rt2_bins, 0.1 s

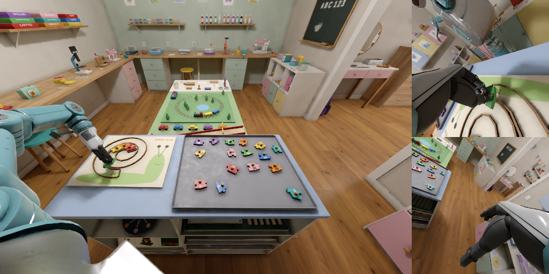R 311 -481 352, 0 0 -100, 100 0 0, 96, tips 15 -12 123, 21 106 124, 4 106 125. L 302 599 76, 7 -17 -98, 15 98 -15, 3, tips 15 -38 125, 24 -55 125, 6 -57 126. Base. Head 29 41. Camera 176 42 529, 66 37 -65, 49 -87 0

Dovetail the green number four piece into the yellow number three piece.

0 128 128 128 128 128 128 0 128 128 128 128 128 128 128 128 128 128 128 128 128 128 128 254 128 128 128 128 128 128 128 128 128 128 128 128 128 128
